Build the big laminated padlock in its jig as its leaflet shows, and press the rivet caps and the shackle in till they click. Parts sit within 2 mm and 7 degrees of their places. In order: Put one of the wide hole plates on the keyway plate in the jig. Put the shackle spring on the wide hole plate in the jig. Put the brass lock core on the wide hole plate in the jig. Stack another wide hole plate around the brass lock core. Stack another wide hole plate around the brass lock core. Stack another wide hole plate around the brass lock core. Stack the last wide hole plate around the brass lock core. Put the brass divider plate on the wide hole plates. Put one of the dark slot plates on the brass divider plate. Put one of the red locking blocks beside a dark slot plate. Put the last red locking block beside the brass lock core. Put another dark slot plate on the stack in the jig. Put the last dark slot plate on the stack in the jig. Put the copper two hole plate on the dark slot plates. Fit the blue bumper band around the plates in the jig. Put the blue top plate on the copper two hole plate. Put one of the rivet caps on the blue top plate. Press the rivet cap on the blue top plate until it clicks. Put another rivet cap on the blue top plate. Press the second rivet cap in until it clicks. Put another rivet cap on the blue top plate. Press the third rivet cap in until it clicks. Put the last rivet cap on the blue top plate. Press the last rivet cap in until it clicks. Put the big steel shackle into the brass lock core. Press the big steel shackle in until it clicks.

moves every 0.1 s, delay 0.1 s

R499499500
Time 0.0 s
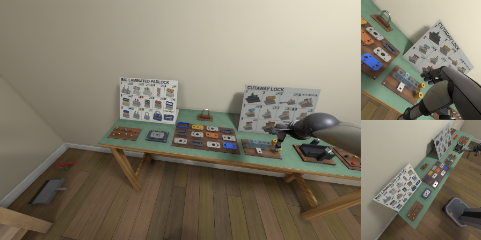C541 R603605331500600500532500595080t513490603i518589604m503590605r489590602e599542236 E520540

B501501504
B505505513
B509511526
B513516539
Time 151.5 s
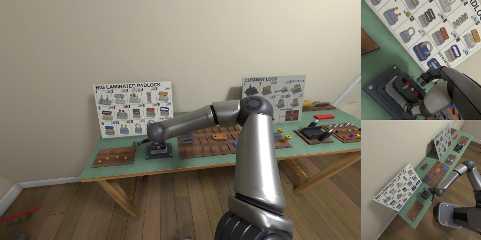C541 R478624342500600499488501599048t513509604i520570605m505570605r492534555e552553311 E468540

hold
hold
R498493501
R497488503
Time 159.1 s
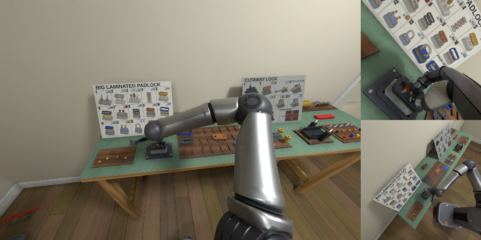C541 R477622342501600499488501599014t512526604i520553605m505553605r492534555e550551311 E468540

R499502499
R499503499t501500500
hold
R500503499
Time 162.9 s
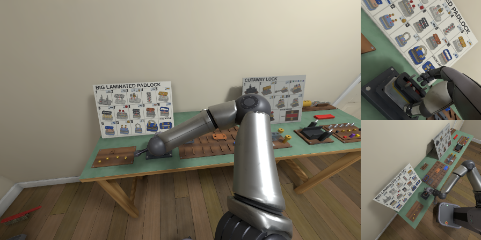C541 R479626341497598519487481597050t513508605i520571605m505571606r492534555e550551311 E468540

hold
R499499500497500499500t500503500i500496500m500496500
R499499501494500499500t500504500i500495500m500495500
R499498501t500504500m500495500
Rt500504500i500495500m500494500
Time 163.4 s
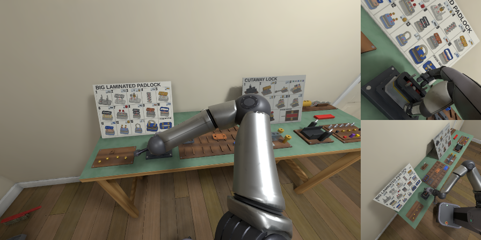C541 R479626342498599515487485598044t513510605i520567605m505567606r492534555e550551311 E468540

Rt499504500i500495500m500494500
Rt499504500i500495500m500494500
Rt500504500i500495500m500499500
Rt500502500i500499500m500498499
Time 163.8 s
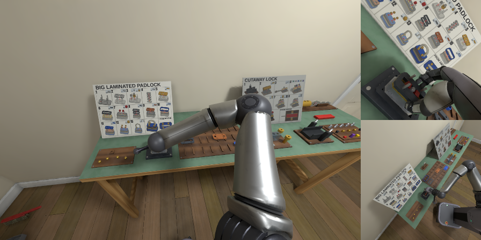C541 R479626342498599513487487598037t513513605i520562606m505563606r492534555e550551311 E468540

Rt501507499i499497499m500496498r500500499
Rt501509499i499496499m500494498r500500497
hold
Rt500509499i500495500m500494499
Rr500500498
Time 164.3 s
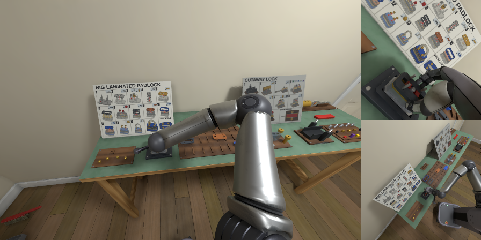C541 R479626342498599513487487598036t513514605i520562605m505562605r492534553e550551311 E468540

Rr500500498
Ri499495499r500500498
hold
Rt501509499r500500498
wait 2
Ri500496499r500501498
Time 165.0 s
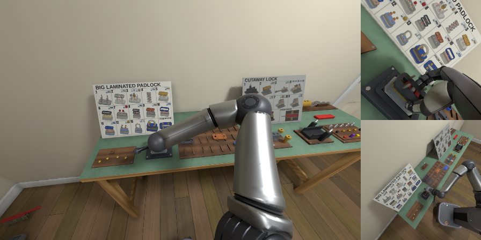C541 R479626342498599513487487598036t513513605i520562605m506562606r492534548e550551311 E468540

R499499498
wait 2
Rt500505499i500498499m500497499
Rt500499500i500499500m500499500
Rt500498500i500501500m500501500
Rt500497500i500503500m500503500
Rt500496500i500504500m500504500
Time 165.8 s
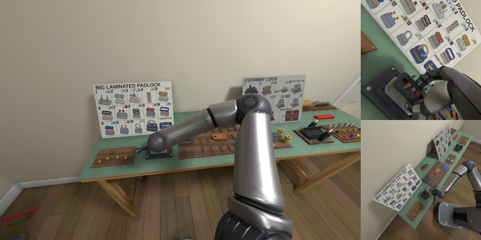C541 R478626342498599513487487598039t513512605i520564605m506564606r492535548e550551311 E468540

Rt500495500i500507500m500508499r500499502
R500499499t500497500m500506499r500499505
hold
Ri500501500m500501500r500500505
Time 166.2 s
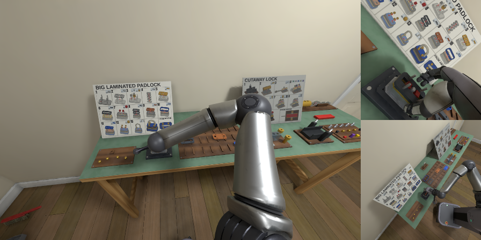C541 R478626342498599513487487598050t512508605i520570605m506571605r492534551e550551311 E468540

Rr500500504
Rm500499500
hold
hold
R500489499t500501500
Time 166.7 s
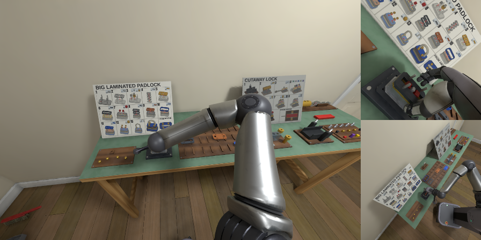C541 R479626342498599513487487598050t512508605i520570605m506570605r492534555e550551311 E468540

R502479500t500501500
R514475505499500500500t500505500i499497500m500498500r500500499
R529478511497500499500t500502500i500498500m500499500r500500501e538504489
R544489518495500499500t500504500i500498500m500498500r500500499
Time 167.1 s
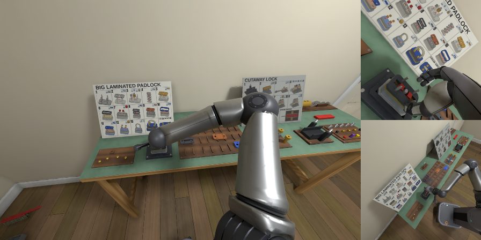C541 R482620343498599512487488598046t513511605i520569605m506569605r492534555e556550309 E468540

R552499521494500499500t500499500i500501500m499500500r500500501
R555510523493501499500i500501500
R554516522493501499500
R552519521494500499500
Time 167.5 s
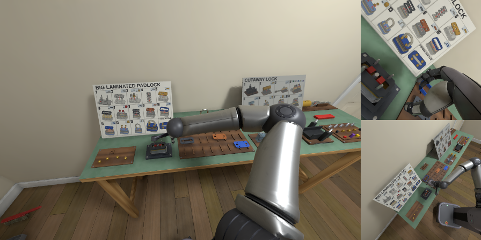C541 R499621350499600505488495599046t512510605i520569605m505569605r492534556e572557304 E468540

R548520520495500499500m501500500
R541518516496500499500
R532514512
R520509507
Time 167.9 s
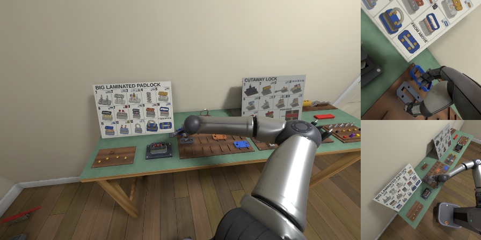C541 R512627356500600500488500599046t512510605i520569605m506569605r492534556e582567300 E468540

hold
R503501501
hold
hold
hold
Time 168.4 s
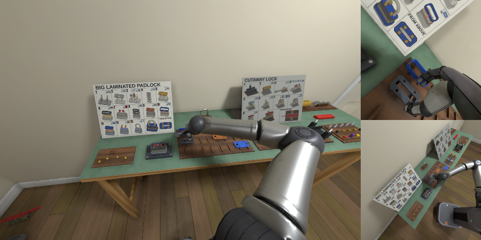C541 R515628357500600500488500599046t512510605i520569605m506569605r492534556e584569299 E468540

hold
R499499500
R499499501
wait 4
R499506499
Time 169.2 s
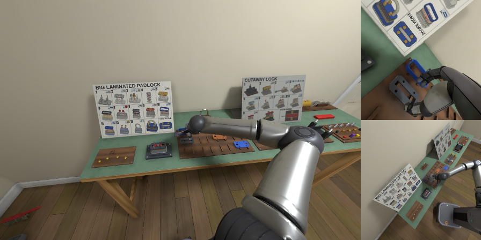C541 R515628358500600500488500599046t512510605i520569605m506569605r492534556e584568299 E468540

R499513499
R499518499500499500500
R499518499
R500513499
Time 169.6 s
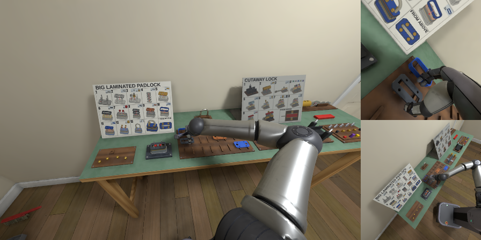C541 R515633358500600500487500599046t512510605i520569605m506569605r492534556e583569300 E468540

hold
hold
hold
hold
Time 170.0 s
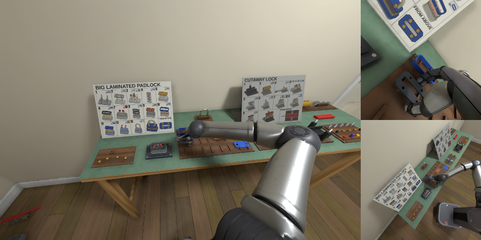C541 R515635358500600500487500599046t512510605i520569605m506569605r492534556e583569300 E468540

Rt500505500i500495500m500495500
hold
Rt500501500i500498500m500498500
Rt500506500i500497500m499497500r500500499
Rt501515497i499493499m499493498r500500497
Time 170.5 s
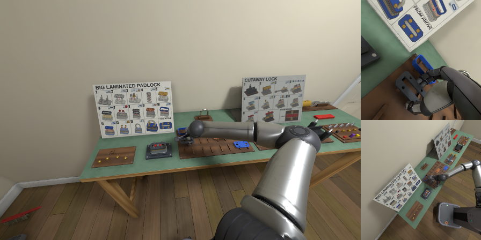C541 R515635358500600500487500599039t512513605i520565605m506565605r492534556e583569300 E468540

Rt502523494i499489498m499489497
R499493499t502522494i499489498
R498484499t502522494i499487498m500488497r500500498
R491473496r500500498e500496499
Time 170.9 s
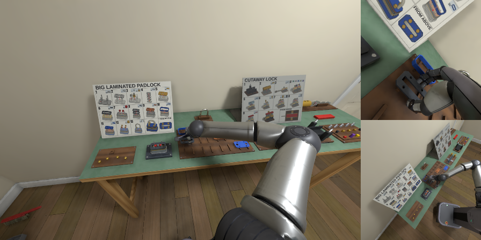C541 R515633358500600500487500599034t513517604i520564605m505564605r492534553e583569300 E468540

R479467491r500500498
R466465486t501522494r500500498
R455467482
R448472479r500500498
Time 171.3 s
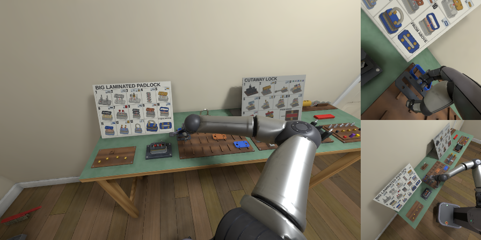C541 R505622354500600500487500599034t512516604i520563605m505563605r492534550e578562302 E468540

R444479476
R443487476r500501498
R444494476e450476514
R449499478
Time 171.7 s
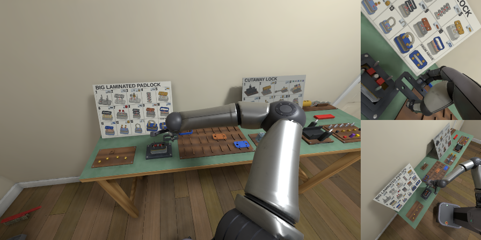C541 R490618347501600500487500599034t512516604i520563605m505564605r492535548e563551306 E468540

R458501481
R471502487r500501499
R483501492
hold
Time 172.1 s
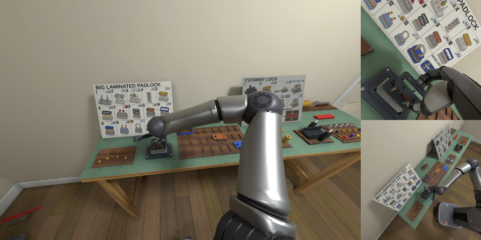C541 R479618342501600500487500599034t512516604i520563605m505564605r492536547e553548308 E468540

hold
hold
hold
R500499498501500502500
R501500497501500504500
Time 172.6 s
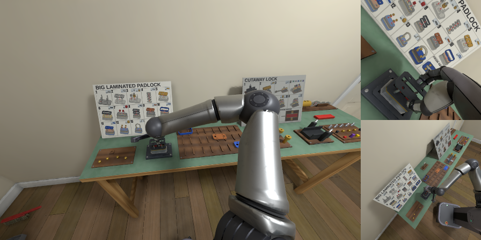C541 R478618342500600500487500599034t512516604i520563605m505564605r492536547e552548309 E468540

R501501497501500504500
R501503498500500503500
R500505499
R500506499
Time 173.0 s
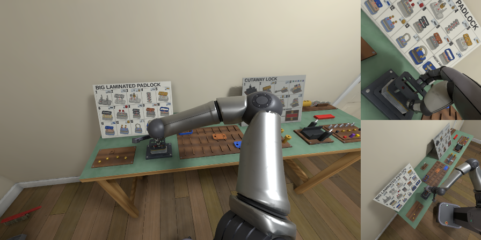C541 R478619342496600500487499599034t512516604i520563605m505564605r492536547e554549309 E468540

R500507499
R500506499
R499506499
R499506499
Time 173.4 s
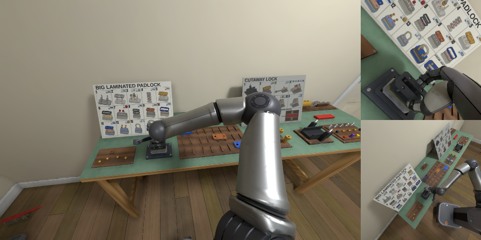C541 R479622341496600500487499599034t512516604i520563605m505564605r492536547e554549309 E468540

R499506499
R500506499
R500506499
R500505499
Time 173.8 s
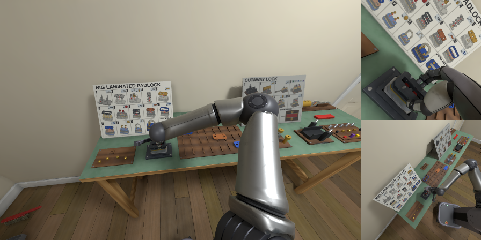C541 R479624341496600500487499599034t512516604i520563605m505564605r492536547e553550310 E468540

R499503499
R499502499
R499501499
hold
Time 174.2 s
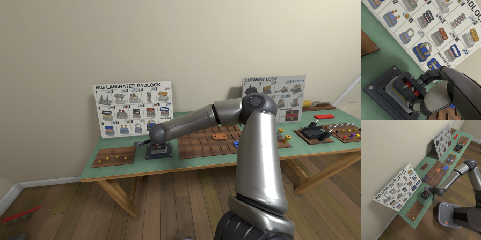C541 R478625342496600500487499599034t512516604i520563605m505564605r492536547e553550310 E468540

R500500499
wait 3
Rt501517496i499491498m500491498
Rt500506499i500497499m500497499
Rt500499500i500501500m500501500
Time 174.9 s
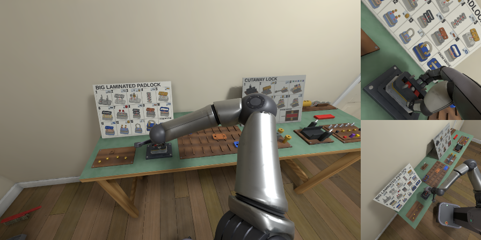C541 R479625342496600500487499599035t512516604i520564605m505564605r492536547e553550310 E468540

Rt500498500i500502500m500502500
Rt500497500i500503500m500503500
Rt500496500i500504500m500504500
Rt500495500i500504500m500505500r500499504
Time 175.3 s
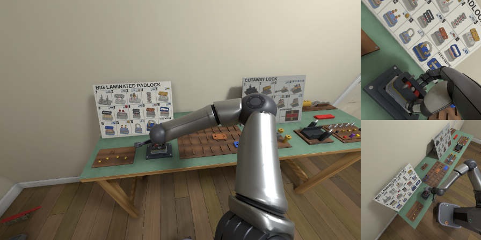C541 R479625341496600500487499599041t512513604i520567605m505567605r492536547e553550310 E468540

Rm500502500r500498505
Ri500501500r500498506
Rr500499505
Rt501500500
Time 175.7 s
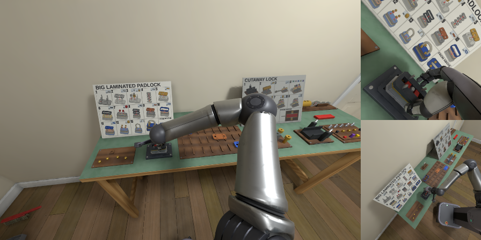C541 R479625341496600500487499599047t512509604i520569605m505569605r492534553e553550310 E468540

hold
R500498499t500499500i500501500m500501500
R501488500
R507478501
R524476506e532501489
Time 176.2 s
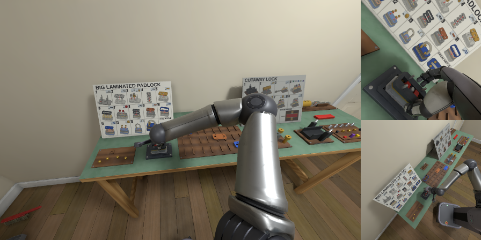C541 R479624342496600500487499599049t513508604i520570605m505570605r492534555e554550309 E468540

R544482511500501500500e549513486
R559492516500501499500e561525483
R567500518500502499500
R569506518500502498500
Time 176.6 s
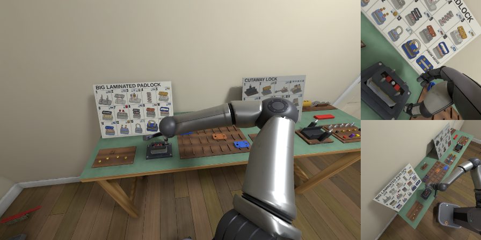C541 R495619347496600500488499599049t512508604i520570605m505570605r492534555e571556304 E468540

R569508517
R568510517500502498500e553571470
R568511517500502499500e544583467
R569512518500503498500e532580466
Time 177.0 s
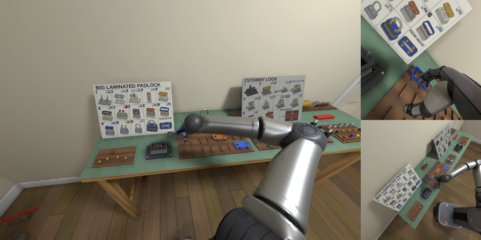C541 R514621352497600501490499599049t512508604i520570605m505570605r492534555e589576296 E468540

R570512518e523570464
R571512518500503498500
R572512518
R571511518500503498500
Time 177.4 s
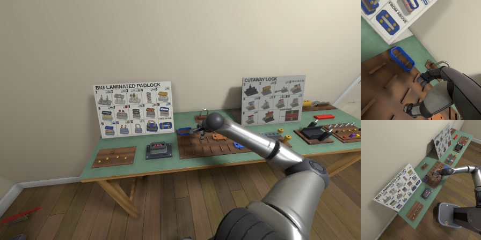C541 R536624359498600501492499600049t512508604i520570605m505570605r492534555e595596285 E468540

R567510517
R557509514
R545507511
R528504507
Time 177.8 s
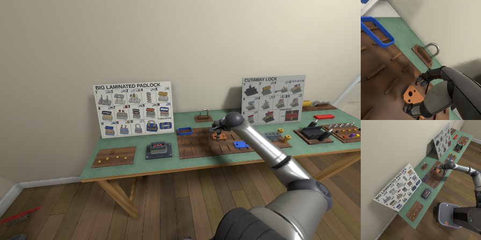C541 R556628365499600500494500600049t512508604i520570605m505570605r492534555e597603278 E468540

hold
R505500501
hold
hold
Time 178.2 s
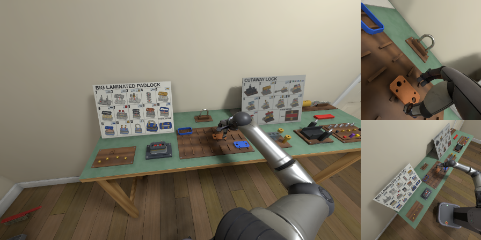C541 R562629366500600500494500600049t512508604i520570605m505570605r492534555e597603278 E468540

hold
R499506500
R498512500e499505499
R499517500e498507499
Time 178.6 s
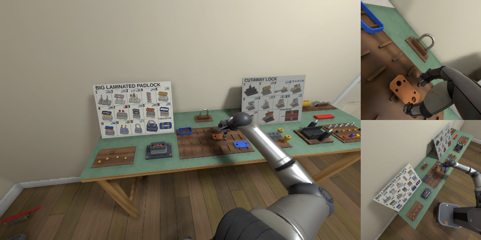C541 R562630366500600500494500600049t512508604i520570605m505570605r492534555e597604277 E468540

R499517500
R499512500
hold
hold
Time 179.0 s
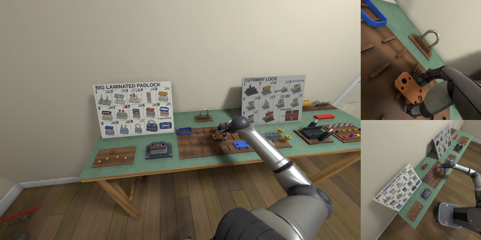C541 R562634366500600501494499600049t512508604i520570605m505570605r492534555e597605277 E468540

hold
hold
Rt500505500i500495500m500495500
hold
Rt500505500i500495500m500495500
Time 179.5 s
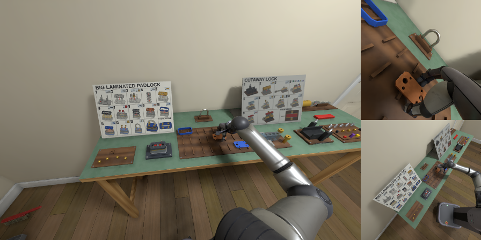C541 R562635366500600501494499600043t512511604i520567605m505567605r492534555e597605277 E468540

Rt500502500i500499500m500499500
Rt501509499i499496499m500496499r500500499
Rt501517497i499492499m500492498r500500498
Rt502522495i499489498m500490497
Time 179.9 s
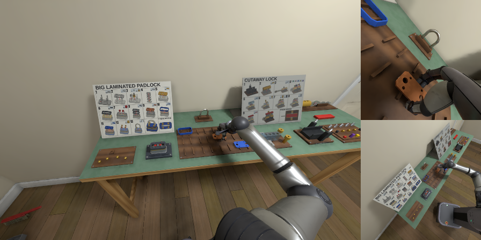C541 R562635366500600501494499600036t513515604i520564605m506564605r492534554e597605277 E468540

Rt501517496i499491499m499491498r500500498
R498492499t501519495i499490498m499490497r500500498
R496481499t501520495r500500498
R485473496r500500498
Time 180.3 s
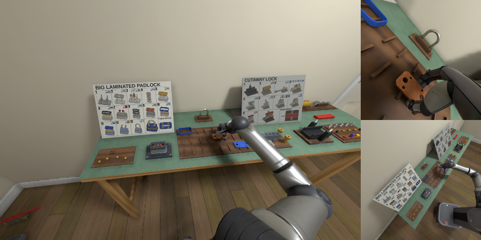C541 R561633366500600501494499600035t513516604i519564605m505564605r492534552e597605277 E468540

R466472491r500500498
R447476485
R435481482499499499500r500500498
R430484481499498499500
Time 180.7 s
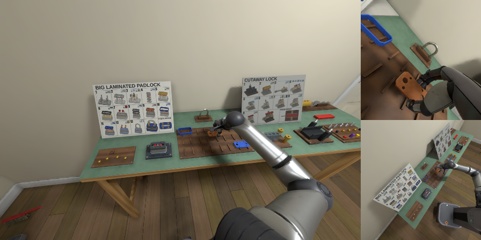C541 R548625363500600501494499600035t513516604i519563605m505563604r492534550e596599282 E468540

R429486481500498500500
R429487480500498500500r500501499
R428488479500497501500
R428488479
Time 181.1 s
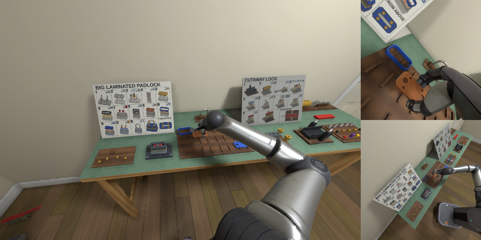C541 R526621356501600500492500600035t513516604i519563605m505563604r492534548e592583292 E468540

R428488479500497500500
R429489480500498500500r500501499
R428491480500498500500
R428495479500498501500
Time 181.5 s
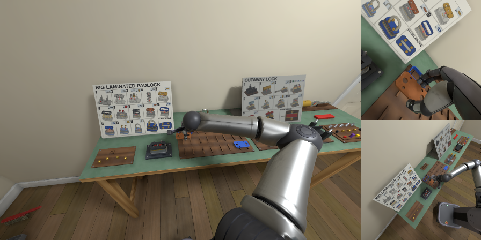C541 R504618350501600501489499599035t513516604i519563605m505563604r492535548e578563302 E468540

R429499479500498501500
R435502481500498501500
R446504484
R461503488
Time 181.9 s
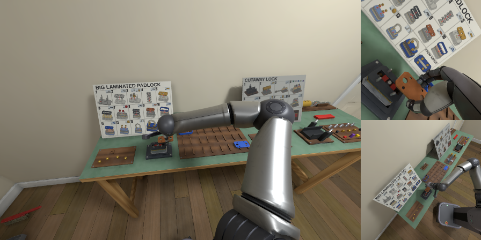C541 R484618344501600501488499599034t513516604i519563605m505563604r492536547e559552309 E468540

R478502492
hold
hold
hold
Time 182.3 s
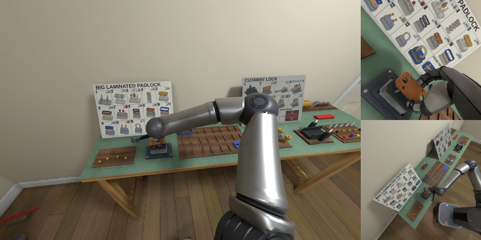C541 R478619342500600501487499599035t513516604i519563605m505563604r492536547e553550310 E468540

hold
R499499498500499501500
R500500497500499504500
R501501497500499505500
R501503498
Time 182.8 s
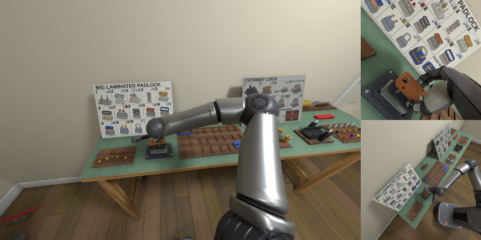C541 R478619342497600500486499599035t513516604i519563605m505563604r492536547e555551310 E468540

R500505499
R499506499501500501500
R499506499
R499506499
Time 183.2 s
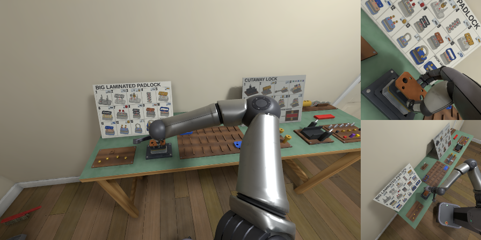C541 R478621342495600501486498599035t513516604i519563605m505563604r492536547e555552310 E468540

R500506499
R500506499
R499506499
R499506499
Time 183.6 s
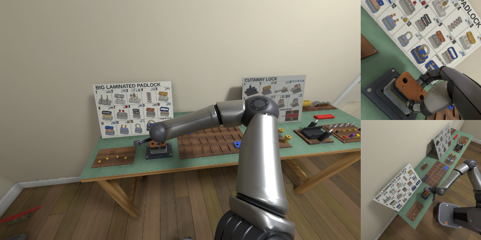C541 R478623342495600501486498599034t512516604i519563605m505563604r492536547e555552310 E468540

R499504499
hold
Rt500520495i500490498r500501499
hold
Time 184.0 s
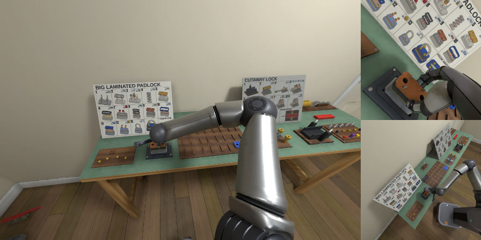C541 R478624342495600501486498599034t512516604i519563605m505563604r492536547e554553311 E468540

hold
R500500499t501510498i499495499m500495499
Rt501500500i499500500m500499500r500499501
Rt501499500i500502500m500501500
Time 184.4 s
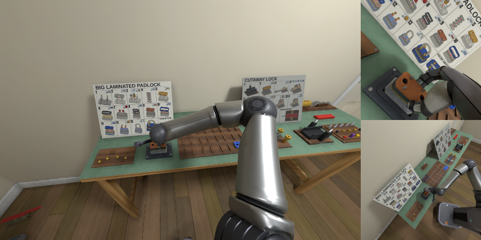C541 R478624342495600501486498599037t512514604i519564605m505564605r492536547e554553311 E468540

Rt501498500i500503500m500503500
Rt500497500i500504500m500504500
Rt500495500i500504500m500505500r500499502
Rm500503500r500499504
